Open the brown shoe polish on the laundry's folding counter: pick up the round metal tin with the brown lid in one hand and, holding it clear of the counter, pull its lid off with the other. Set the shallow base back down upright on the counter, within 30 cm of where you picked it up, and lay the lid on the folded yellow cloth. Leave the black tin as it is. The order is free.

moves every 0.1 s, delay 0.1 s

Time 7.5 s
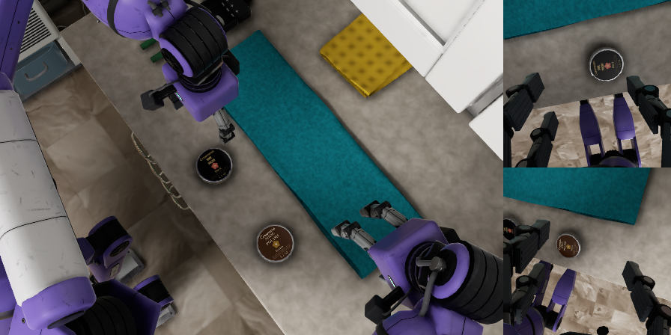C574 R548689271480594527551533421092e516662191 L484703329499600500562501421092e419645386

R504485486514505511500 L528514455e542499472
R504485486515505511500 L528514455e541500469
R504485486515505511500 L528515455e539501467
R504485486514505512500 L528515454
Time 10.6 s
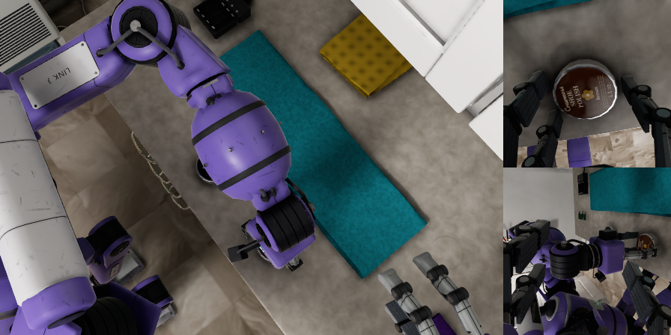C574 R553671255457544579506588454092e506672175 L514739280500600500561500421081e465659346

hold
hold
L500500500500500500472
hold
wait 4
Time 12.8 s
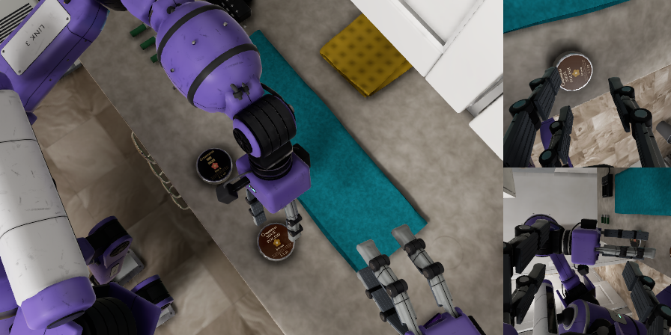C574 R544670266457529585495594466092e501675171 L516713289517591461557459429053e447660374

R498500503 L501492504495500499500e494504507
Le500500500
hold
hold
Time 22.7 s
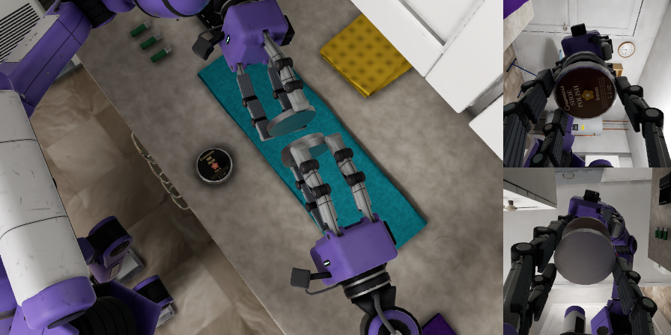C574 R522667299461500592476597490066e502676171 L514666319539499408524403510068e422711397

L500500500
hold
L500500501501500500500
L500502507504500501500
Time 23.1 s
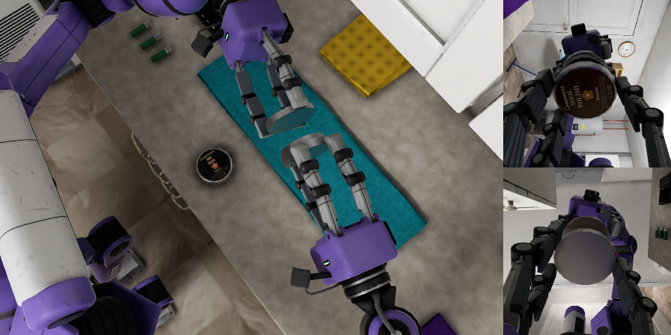C574 R522667299461500592476597490066e502676171 L514666320539500408524403510068e422711397

L501507514507500502500
L505516527514500503500
L510524537520500505500
L517530542523499506500
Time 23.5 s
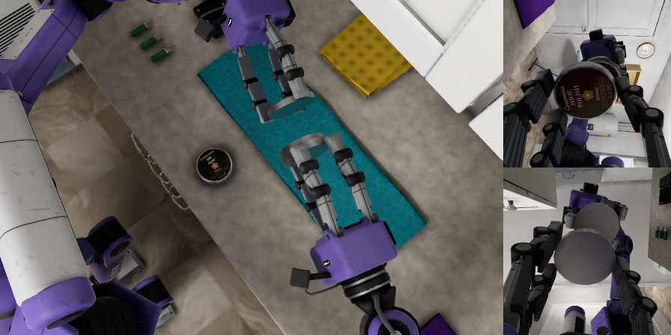C574 R522667299461500592476597490066e502676171 L516671329538516409527404495068e421706398

L522535541524499506500
L524537537524499506500
L526537534524499506500
L527537534524499506500e523475487
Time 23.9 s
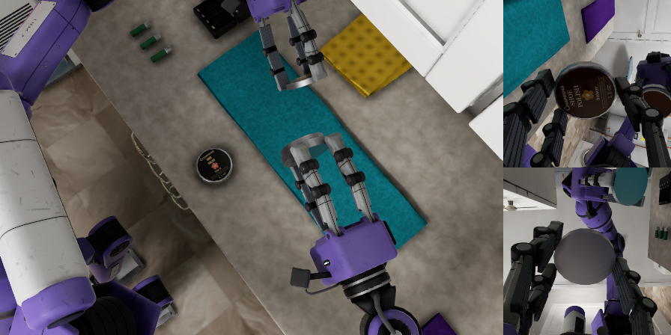C574 R522667299461500592476597490066e502676171 L525687346536549420535414463068e426696396

L527537533525499506500e525476484
L526536533525499505500e524479483
R500500500 L527536533525499505500
L527537534524499505500
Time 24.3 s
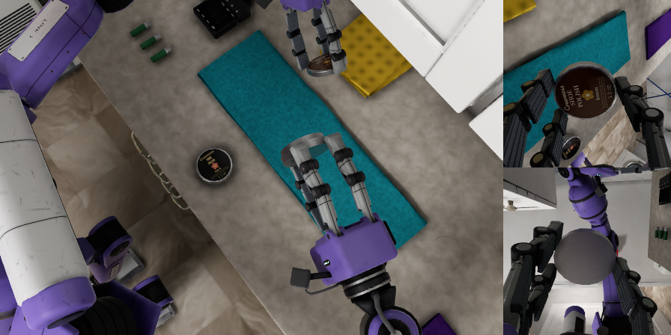C574 R522668299461500592476597490066e502676171 L536703361530576443542435436068e438686389

L528537534524499505500
L528540534525499505500
L527542533526499505500
L524540528525499505500
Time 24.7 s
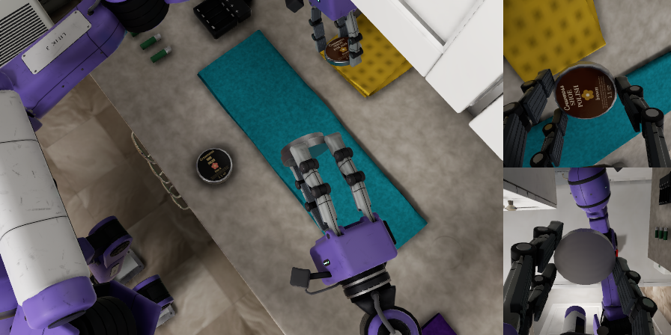C574 R522667299461500592476597490066e502676171 L548720376523593473546465419068e452681377

L520536522524499505500
L513526513519499503500
L507516506513500502500
L503509503507500501500
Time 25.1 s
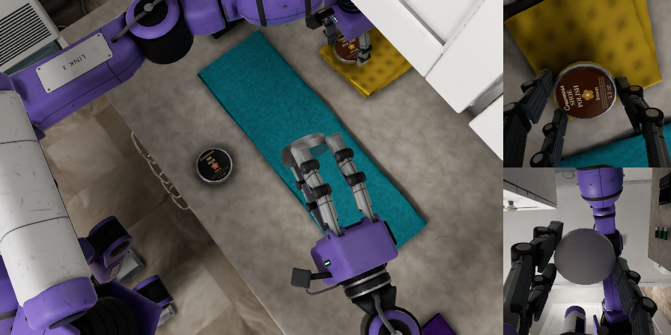C574 R522667299461500592476597490066e502676171 L554733384517599500549492413068e463683363

L502505500
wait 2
L500501500
hold
L500501500500500500513
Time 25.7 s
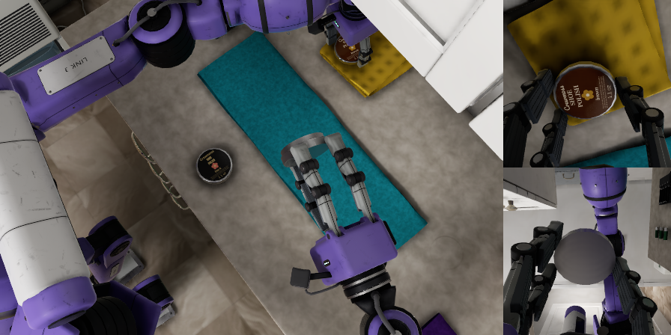C574 R522667299461500592476597490066e502676171 L555735385516599506549498413068e464684361

hold
hold
hold
hold
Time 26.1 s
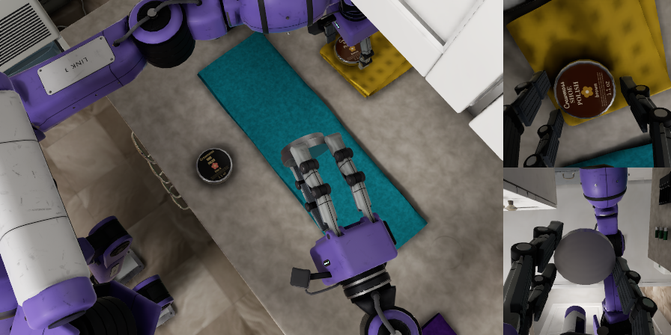C574 R522667299461500592476597490066e502676171 L555735385516599506549498413081e464684361

hold
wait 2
L499495499500500500511
L498489498499500499500
L494480494494500498500
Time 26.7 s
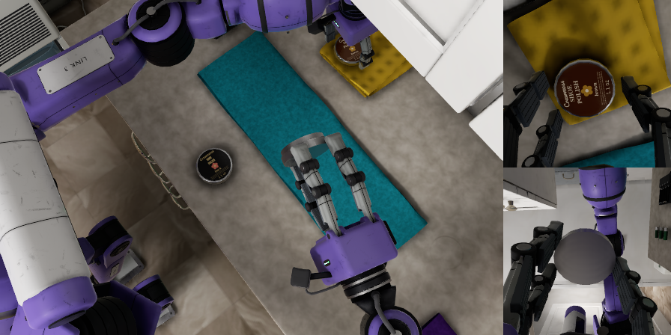C574 R522667299461500592476597490066e502676171 L555734385516598506549497413081e464684362

L489472487488501497500e484487521
L484467480483501496500
L480464474479500495500
L478466471478500495500
